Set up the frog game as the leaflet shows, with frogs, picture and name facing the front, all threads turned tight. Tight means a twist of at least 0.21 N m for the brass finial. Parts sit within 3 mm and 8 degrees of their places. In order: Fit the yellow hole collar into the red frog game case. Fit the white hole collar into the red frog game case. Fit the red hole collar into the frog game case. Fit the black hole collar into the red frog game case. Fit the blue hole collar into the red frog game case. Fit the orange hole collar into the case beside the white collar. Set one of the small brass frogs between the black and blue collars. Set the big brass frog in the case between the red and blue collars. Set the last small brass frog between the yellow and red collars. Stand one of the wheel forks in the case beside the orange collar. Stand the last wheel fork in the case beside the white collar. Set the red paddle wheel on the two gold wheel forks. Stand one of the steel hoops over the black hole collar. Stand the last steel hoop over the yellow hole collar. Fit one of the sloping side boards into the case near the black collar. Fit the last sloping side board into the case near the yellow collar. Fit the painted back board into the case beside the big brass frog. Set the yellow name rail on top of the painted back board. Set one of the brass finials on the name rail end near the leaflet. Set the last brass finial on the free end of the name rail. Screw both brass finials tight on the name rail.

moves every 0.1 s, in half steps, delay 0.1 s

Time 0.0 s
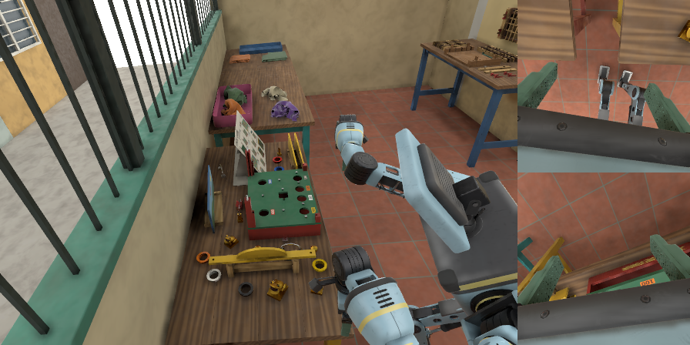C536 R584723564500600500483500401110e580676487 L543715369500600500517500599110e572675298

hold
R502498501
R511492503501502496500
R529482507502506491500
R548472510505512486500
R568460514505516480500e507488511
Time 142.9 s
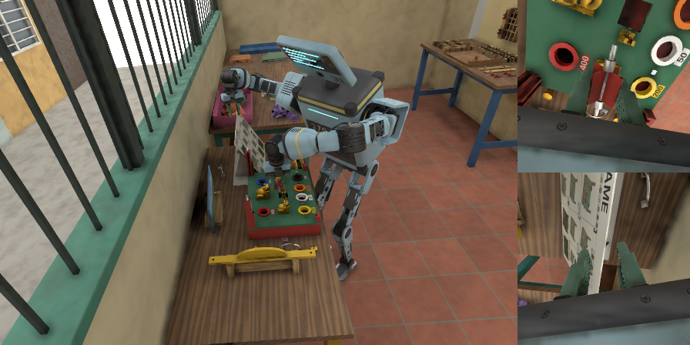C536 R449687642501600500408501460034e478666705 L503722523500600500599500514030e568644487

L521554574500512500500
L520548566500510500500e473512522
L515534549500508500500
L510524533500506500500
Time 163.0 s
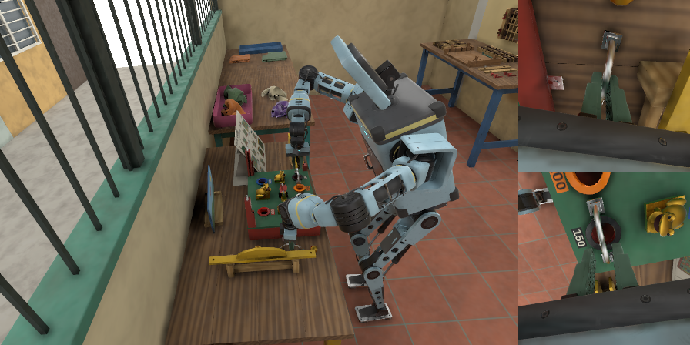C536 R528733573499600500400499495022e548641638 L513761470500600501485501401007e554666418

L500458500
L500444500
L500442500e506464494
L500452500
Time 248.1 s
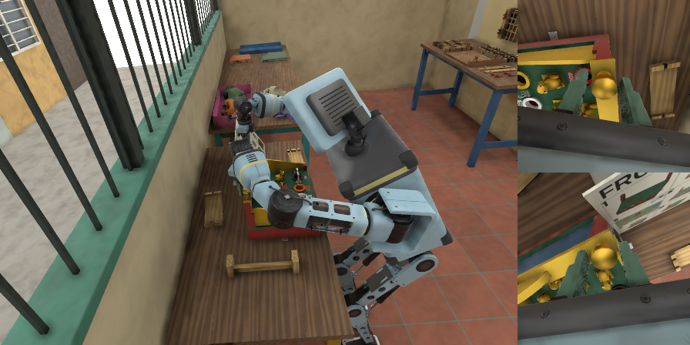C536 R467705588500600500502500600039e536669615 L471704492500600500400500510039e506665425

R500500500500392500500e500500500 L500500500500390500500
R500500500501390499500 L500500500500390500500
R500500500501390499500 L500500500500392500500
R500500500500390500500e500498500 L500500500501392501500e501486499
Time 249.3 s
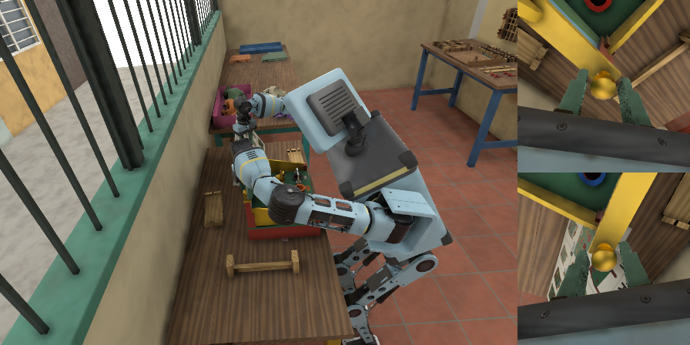C536 R467705588500600500437500422039e536670615 L471705492499600500572501431039e507660424

R500500500500390500500 L500500500501390499500
R500500500501390499500e499498499 L500500500499390499500
R500500500501398499500 L500500500500398500500
R500500500500436500500 L500500500500438500500
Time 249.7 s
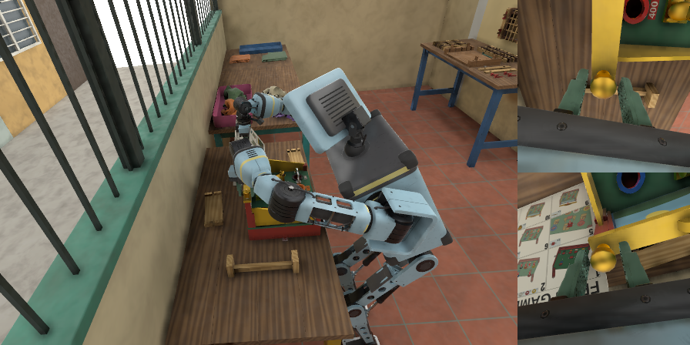C536 R467705588500600500512500401039e535670615 L471705492499600500600501504039e508657424

L500500500500478500500
hold
R500498500500500500461 L500500500500500500461
hold
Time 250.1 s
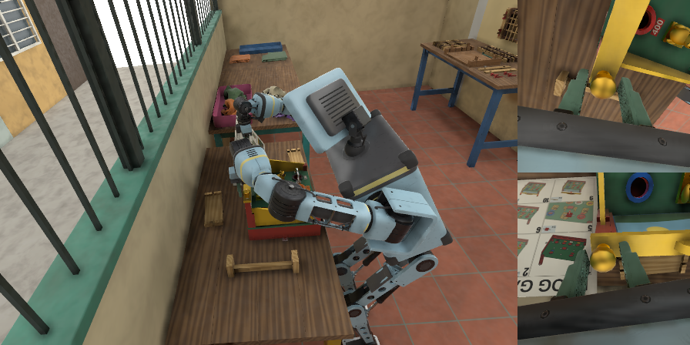C536 R467705588500600500522500403033e535670615 L471705492499600500599501514036e508657424

hold
R500500497
R500500497500508500500 L501500499500508500500
R500500497500546500500 L501500499500546500500
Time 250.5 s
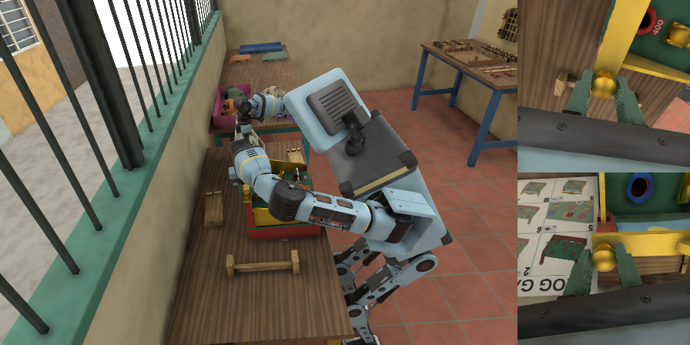C536 R467705588500600501522501402029e535670615 L470705492499600500599501514029e508657424

R500500497499588501500 L501500499500588500500
R500500497499606501500e504496502 L501500499500608500500
R500500497500610500500 L501500499500610500500
R500500500500610500500 L501500499500610500500
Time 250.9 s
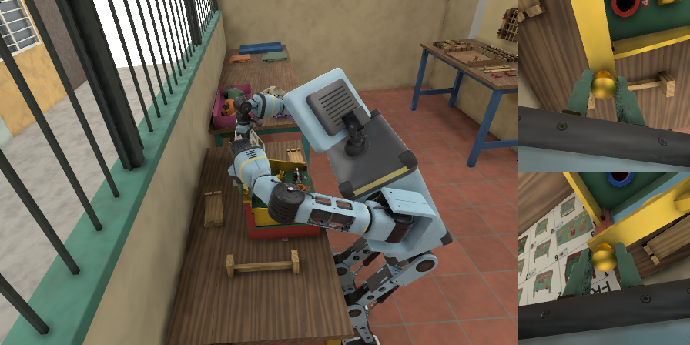C536 R467705588500600501450501414029e535670615 L470705492499600501582501443029e507660424

R500500500499610501500 L501500499500610500500
R500500500500610503500e504492502 L501500499500610500500
R500500500501610501500 L501500499499610501500
R500500500499610501500 L501500499499612501500
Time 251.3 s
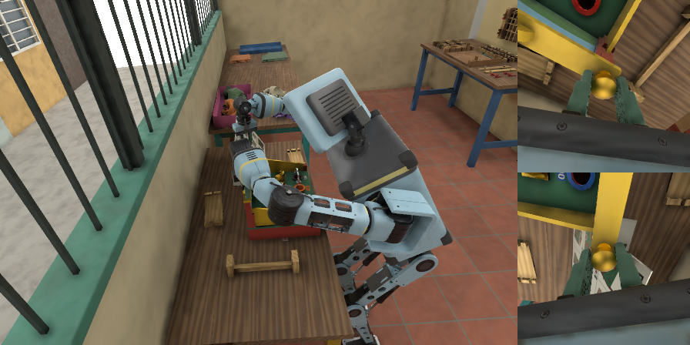C536 R466705588500600501405500468029e536669615 L470705492500600501524501403029e507661424

R503500500499610501500 L501500499500612500500
R503500500501610501500 L501500499500610500500
R503500500501610501500 L501500499499610501500
R503498500501610501500e504496502 L501500499499610501500
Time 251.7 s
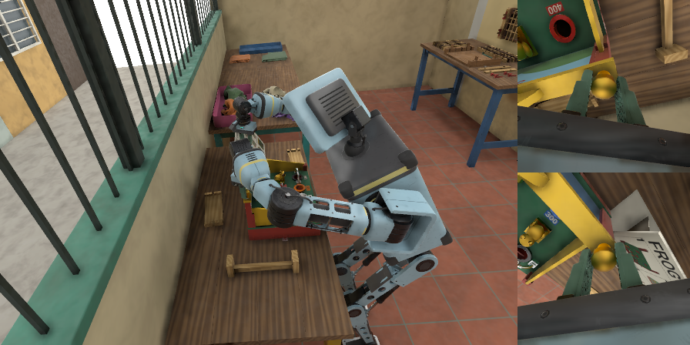C536 R466705588500600500418500557029e535669615 L470705492500600501436500423029e506664424

R503498500501610501500 L500500500499610501500
R503498500501610501500 L500500500499610501500
R504498499501610501500e504494502 L500500500499610501500
R504498499501610501500 L500500500500610503500
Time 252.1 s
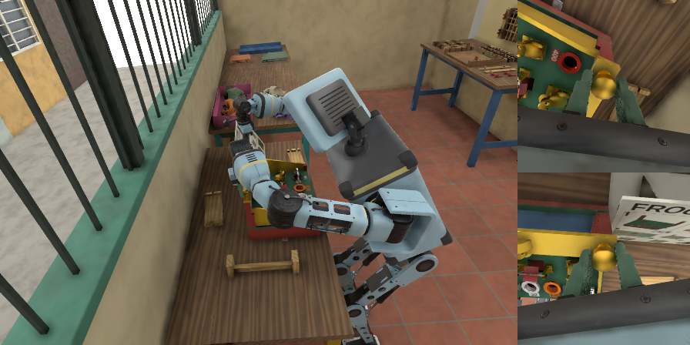C536 R466705588500600500487500599029e536669615 L470705492500600500400500496029e506665425

R504498499500610500500 L501498499501610501500
R504498499500610500500 L500498500501610501500
R504498499500610500500 L501498501501610501500
R506498497500610500500e503490500 L501498501501610501500
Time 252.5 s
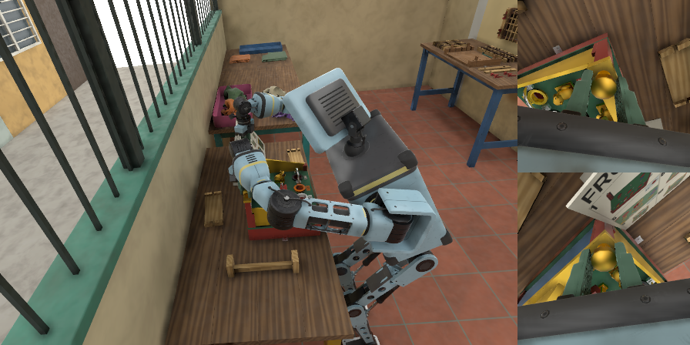C536 R466705588500600500565500576029e536669615 L470705492500600500429500571029e506667425

R504498496500610500500 L503498500501610501500
R504498496500608500500 L503498500501610501500
R504498496499608501500 L503498500501610501500
R503498497499610501500 L503498500500610500500
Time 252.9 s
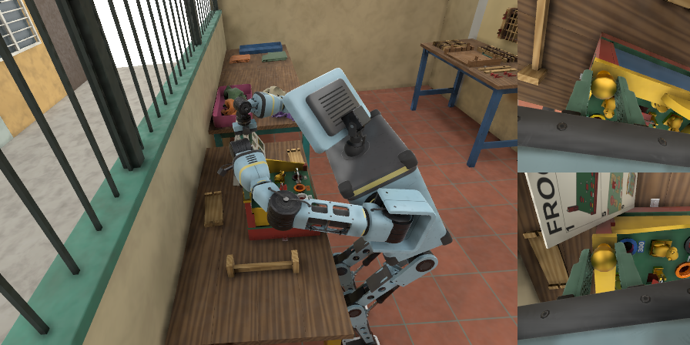C536 R466705588500600501599500515029e536667615 L470705492500600500494500600029e506667425

R502498496499610501500 L503498500500610500500
R502498496499610501500e503492500 L503498500500610500500
R502498496499602501500 L503498500500602500500
R502498496499564501500 L503498500500564500500
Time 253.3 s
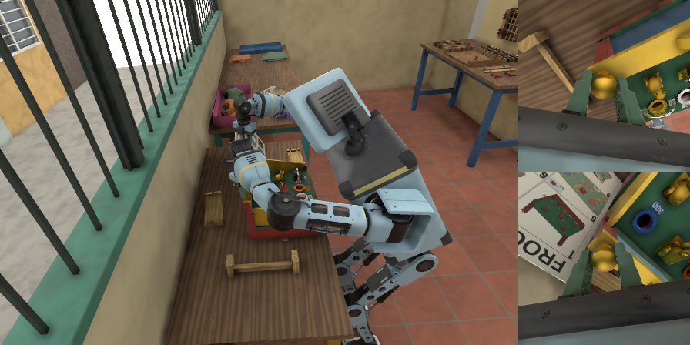C536 R467705588500600500572500431029e536667615 L470705492499600500575500566029e505668425

L503498500500524500500
hold
hold
R500498497500500500510 L501498499500498500510
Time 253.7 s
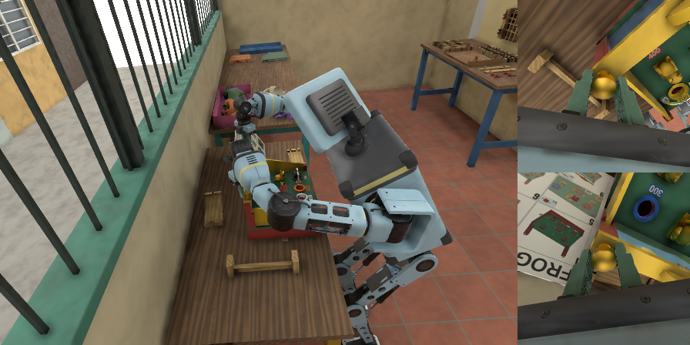C536 R467705588500600500565500424029e537667615 L470705492499600500582500558029e505668425

hold
hold
hold
R500500500500492500500 L500500500500492500500
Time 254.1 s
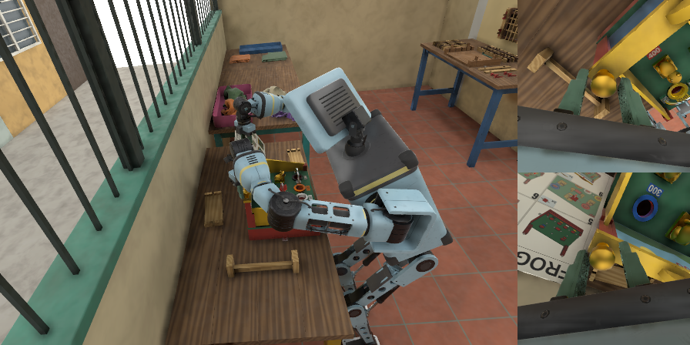C536 R467705588500600500565500424039e536667615 L471704492499600500581500558039e506668425

R500500500500452500500 L500500500500454500500
R500500500500412500500 L500500500501414499500
R500500500500394500500 L500500500501394499500
R500500500500390500500e504498502 L500500500500390500500
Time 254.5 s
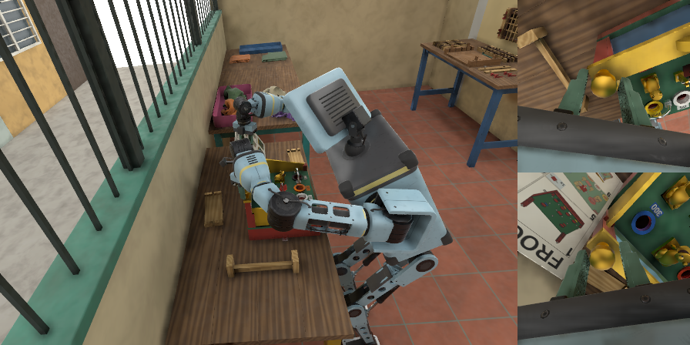C536 R467705588500600500595500468039e536668615 L471704492500600501540499592039e506668425

R500500500500390500500 L500500500500390500500e500488500
R500498500500390500500 L500500500500390500500
R500500500500390500500 L500500500500390500500
R500502500500390500500 L500502500501390499500
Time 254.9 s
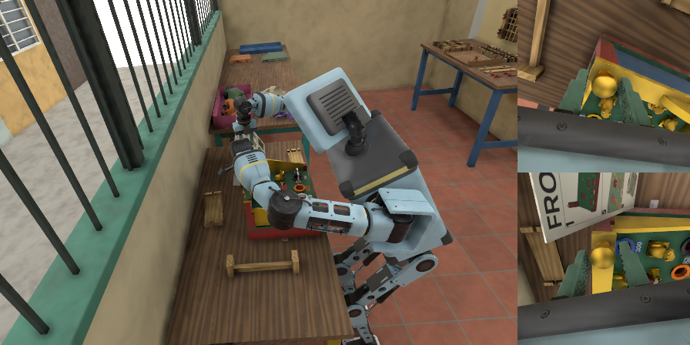C536 R467705588500600500592500539039e536667615 L471704492499600500468500595039e506666425

R500500500500390500500 L500500500501390499500
R500500500500390500500 L500500500500390500500
R500500500500390500500e499496499 L500500500500390500500
R500500500500390500500 L500500500500390500500
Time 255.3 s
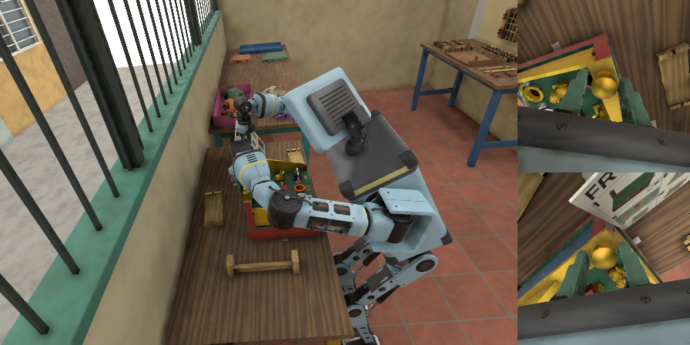C536 R467705588500600500533500594039e536669615 L471705492500600500409499541039e506666424

R500498500500390500500 L500498500500390500500
R500500500500390500500 L500498500500390500500
R500502500500390500500 L500500500500390500500
R500500500500390500500e500500500 L500500500500390500500
